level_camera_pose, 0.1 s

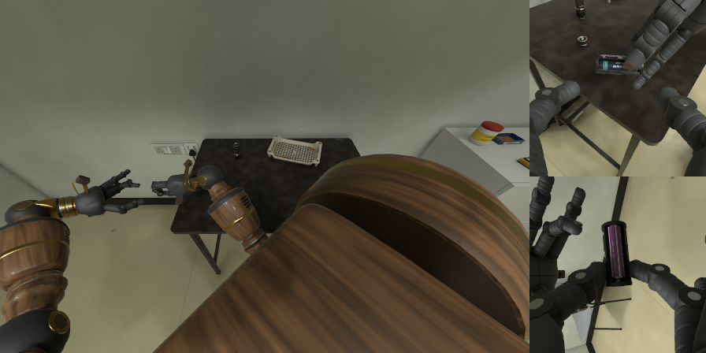R -371 516 401, -88 45 13, 47 83 30, 14, tips 0 -17 144, 23 78 145, 0 15 146, -23 78 145. L -438 498 377, 76 34 55, 59 0 -81, 66, tips 0 43 145, 23 -100 131, 0 -41 147, -23 -100 131. Camera 671, 0 74 68, 100 0 0
R407629350412545513547583530014t500500500i500500500m500500500r500500500 L391625344576534555559500419066t500500500i500500500m500500500r500500500

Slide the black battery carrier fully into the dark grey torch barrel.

R411627351412546513548581534001t500515494m500479491 L391624344576534555559500419066i500497497m500499500r500497497
